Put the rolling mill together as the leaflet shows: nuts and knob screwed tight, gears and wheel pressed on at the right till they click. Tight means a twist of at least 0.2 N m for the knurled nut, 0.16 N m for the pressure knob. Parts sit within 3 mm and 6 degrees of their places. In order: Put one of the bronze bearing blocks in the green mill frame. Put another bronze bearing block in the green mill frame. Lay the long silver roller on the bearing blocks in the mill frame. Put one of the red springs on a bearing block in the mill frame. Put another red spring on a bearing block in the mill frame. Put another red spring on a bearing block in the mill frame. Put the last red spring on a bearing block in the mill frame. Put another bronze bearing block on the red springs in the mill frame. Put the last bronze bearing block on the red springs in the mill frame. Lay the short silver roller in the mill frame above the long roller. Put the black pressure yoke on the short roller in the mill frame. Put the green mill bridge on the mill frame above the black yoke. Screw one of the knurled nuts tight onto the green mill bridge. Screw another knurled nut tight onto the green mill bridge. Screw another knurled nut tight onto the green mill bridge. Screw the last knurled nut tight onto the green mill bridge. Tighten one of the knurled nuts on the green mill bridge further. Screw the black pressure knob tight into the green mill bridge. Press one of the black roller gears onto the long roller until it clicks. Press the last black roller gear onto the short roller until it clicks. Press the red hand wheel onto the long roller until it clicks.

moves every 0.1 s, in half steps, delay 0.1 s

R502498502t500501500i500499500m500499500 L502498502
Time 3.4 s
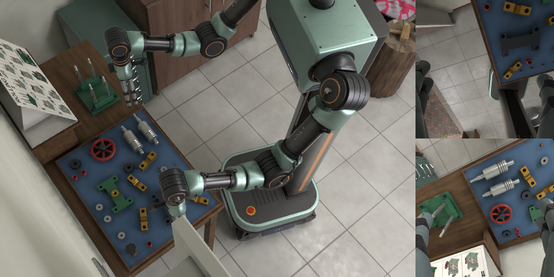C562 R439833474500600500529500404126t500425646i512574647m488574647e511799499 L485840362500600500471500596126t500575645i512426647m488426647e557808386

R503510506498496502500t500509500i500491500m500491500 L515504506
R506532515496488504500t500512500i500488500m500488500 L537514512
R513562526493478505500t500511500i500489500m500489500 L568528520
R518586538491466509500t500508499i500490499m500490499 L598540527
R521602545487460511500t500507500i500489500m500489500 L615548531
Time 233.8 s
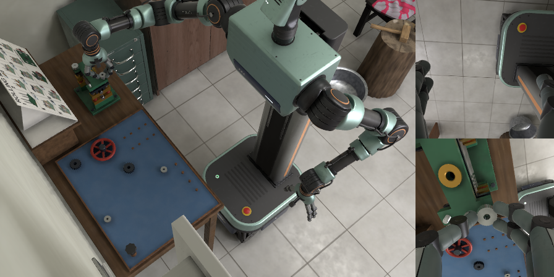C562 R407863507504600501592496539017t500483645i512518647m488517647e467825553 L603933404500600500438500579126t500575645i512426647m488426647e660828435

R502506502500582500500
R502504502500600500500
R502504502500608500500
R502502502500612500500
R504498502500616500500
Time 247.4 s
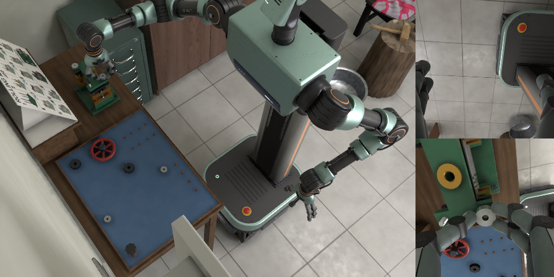C562 R407866508500600500588500548017t500482644i512515645m488516645e468824556 L603933404500600500438500579126t500575645i512426647m488426647e660828435

R504496500500552500500
R504496500500594500500t500515494i500491497
R504498502500612500500t500514495i500492497m500491497
R504498502500616500500t500512495i500493497m500492497
R504496502502614500500t500512496i500493498
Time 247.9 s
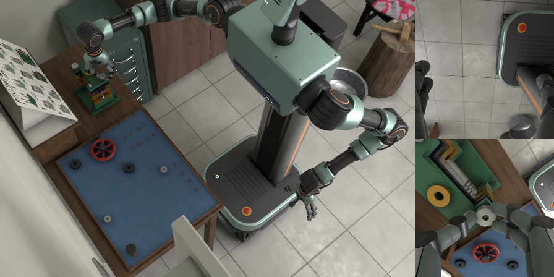C562 R407866508500600500600500493016t500482644i512515645m488516645e468823556 L603933404500600500438500579126t500575645i512426647m488426647e660828435

R504498502502614500500t500511496i500494498m500493498
R504498502500616500500
R504498502500618500500t500510496i500494498m500493498
R504498502500618500500
R504498500500614500500t500509497i500494498
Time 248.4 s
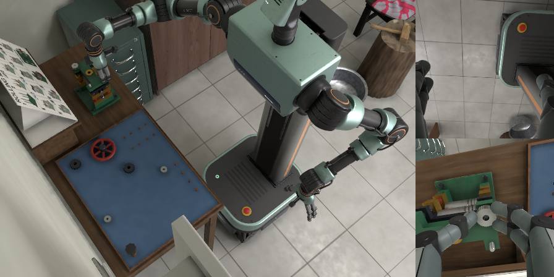C562 R408866508500600500532500405016t500483645i512515646m488516646e468823557 L603933404500600500438500579126t500575645i512426647m488426647e660828435

R504498500500614500500m500493498
R504498500500618500500t500508497
R504498500500618500500i500495498
R504498500500614500500
R504498500500616500500t500507497
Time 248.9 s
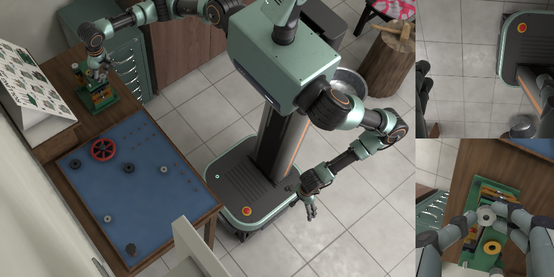C562 R408866508500600500442500418016t500483645i512516646m488517646e469823557 L603933404500600500438500579126t500575645i512426647m488426647e660828435

R504498500500618500500
R504498500500618500500
R502498500500614498500
R502498500500616498500
R502498500502616500500
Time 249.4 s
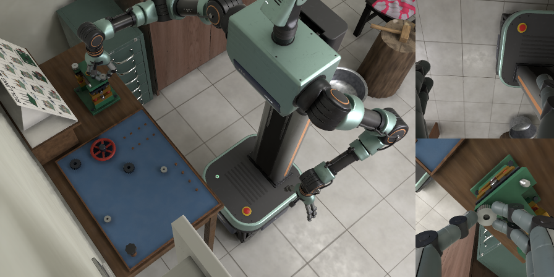C562 R408866508501600500402501522017t500483645i512516646m488516646e468824556 L603933404500600500438500579126t500575645i512426647m488426647e660828435

R502498500502616500500t500509497i500493498
R502498500500618500500
R502498500500616500500t500507498i500495499m500495498
R502498502500616500500t500502499i500499499m500498499
R502498502500604500500t500499500i500501500m500501500
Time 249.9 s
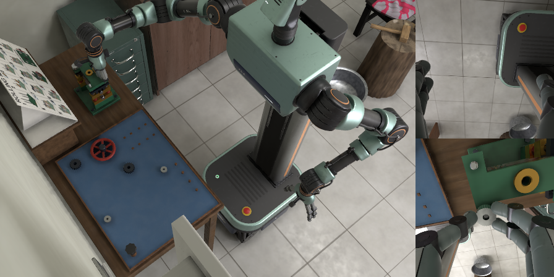C562 R408866507500600500462500593016t500482645i512516646m488516646e468824556 L603933404500600500438500579126t500575645i512426647m488426647e660828435

R504498500500532500500t500498500i500503500m500502500
R504498500500444500500t500497499i500504500m500504500
R504498500500394500500
R504498500500384500500t500499500
R502496500500384500500m500503500
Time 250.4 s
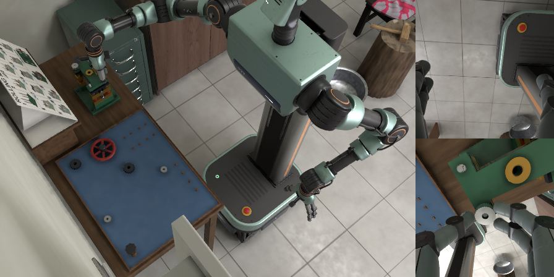C562 R408866508501600500453500588024t500478644i512520646m488519646e468824556 L603933404500600500438500579126t500575645i512426647m488426647e660828435

R502496500500386500500t500499501i500501501
R502498500498384500500i500502501m500502501
R502498502498384500500
R502498502500384502500t500499500
R502498500500384502500
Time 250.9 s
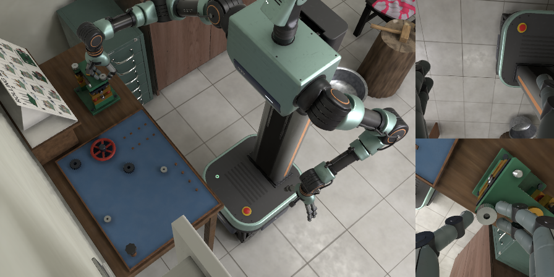C562 R408866508501600500400501502027t500478645i512522646m488522647e469823557 L603933404500600500438500579126t500575645i512426647m488426647e660828435

R502498500500386500500i500501500
R500498502500384500500
R500498502500386500500
R500498502500384500500
R502498500500384500500
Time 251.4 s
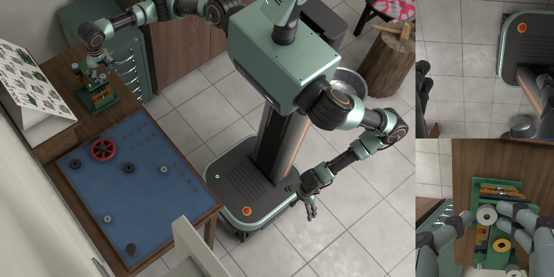C562 R408866508500600500449500414029t500477645i512522646m488522647e469823557 L603933404500600500438500579126t500575645i512426647m488426647e660828435

R500498500500384500500
R500498500500382500500
R500498498500386500500
R502498498500384500500
R502498498500386500500
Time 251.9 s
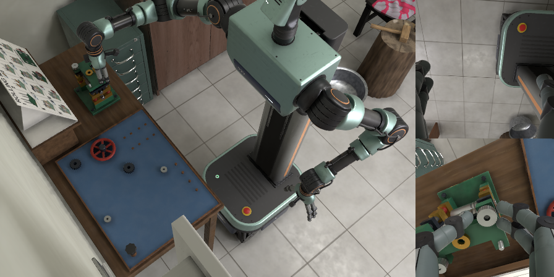C562 R408866508500600500551500414029t500477645i512523646m488522647e468823557 L603933404500600500438500579126t500575645i512426647m488426647e660828435

R500498498500384500500
R500498498500384500500
R502498498500384500500t500502500i500498500m500497500
R502498498500386500500t500504500i500495500m500495500
R502498498500384500500m500495500
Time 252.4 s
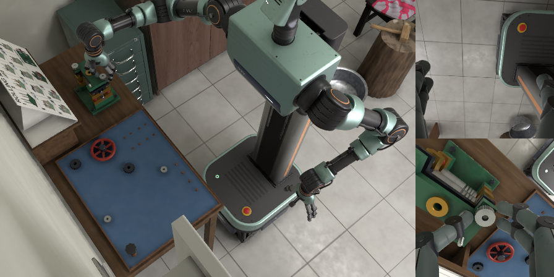C562 R408866508501600500600499491028t500477645i512522646m488522647e468824556 L603933404500600500438500579126t500575645i512426647m488426647e660828435

R502498500500418500500t500504500i500495500m500496500
R502498500500466500500t500503499i500498499m500497499
R502498500500492500500t500508497i500495498m500494498
Rt500511495i500493497m500492496
Rt500511496m500492497
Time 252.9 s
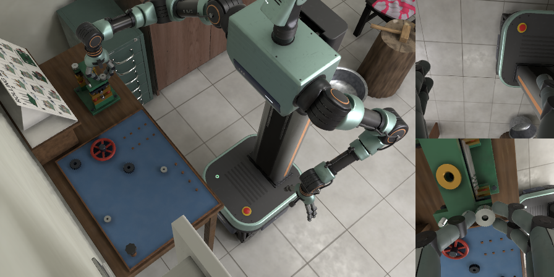C562 R407866508501600500588499548019t500481645i512516646m488517646e468824555 L603933404500600500438500579126t500575645i512426647m488426647e660828435

R504496500500534500500t500513496i500492498m500490497
R504496500500580500500t500514495i500492497m500489496
R504496502500606502500
R504496502500614502500t500513495i500493498m500490497
R504496502500616500500t500511496i500494498m500492497
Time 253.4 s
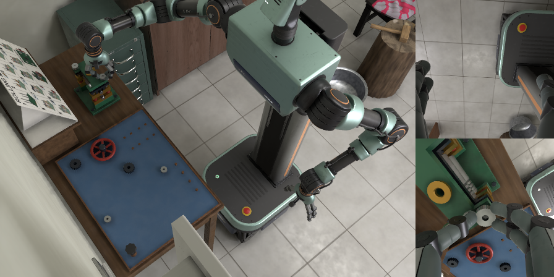C562 R407866508500600500600500502016t500482645i512515645m488515646e468824556 L603933404500600500438500579126t500575645i512426647m488426647e660828435

R504496502500616500500i500495498
R504496502500616500500t500510497m500493498
R504498502500614500500t500509497i500495499
R504498502500618500500
R504496500500618500500t500507497
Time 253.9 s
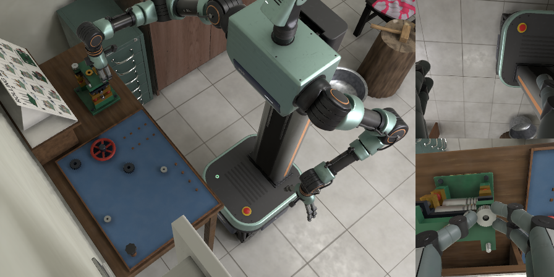C562 R408866508500600500551500414016t500482645i512515646m488516646e469823557 L603933404500600500438500579126t500575645i512426647m488426647e660828435

R504498500500618498500t500506498i500495499m500493498
R504498500500616498500i500496498
R504498500502616500500t500505498m500494498
R504498500502614500500
R504498500500616500500i500496499
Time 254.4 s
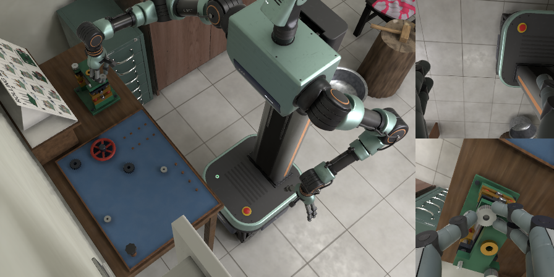C562 R408866508501600500449500414017t500482645i512516646m488517647e469824557 L603933404500600500438500579126t500575645i512426647m488426647e660828435

R504498500500618500500
R504498500500616500500t500506498i500495499m500493498
R504498500500614500500i500495498
R502498500500616500500
R502498500502616500500t500505498
